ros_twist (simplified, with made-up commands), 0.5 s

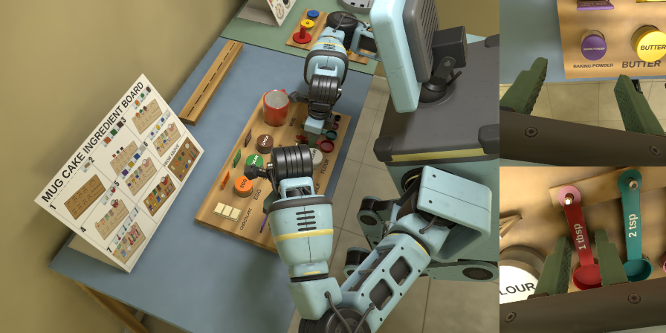R 379 -9 42, 0 0 -100, -2 -100 0, 26. L 367 325 146, 0 0 -100, -28 -96 0, 70. Base. Camera 277 747 941, 22 -54 -81, -93 -37 -1

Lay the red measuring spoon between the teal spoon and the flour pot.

right_twist: {linear: {x: 0.002, y: -0.012, z: 0.067}, angular: {x: 0.00, y: 0.00, z: 0.00}}
right_gripper: {position: 0.026}
left_twist: {linear: {x: 0.000, y: 0.000, z: 0.000}, angular: {x: 0.00, y: 0.00, z: 0.00}}
left_gripper: {position: 0.070}
cmd_vel: {linear: {x: 0.000, y: 0.000}, angular: {z: 0.000}}
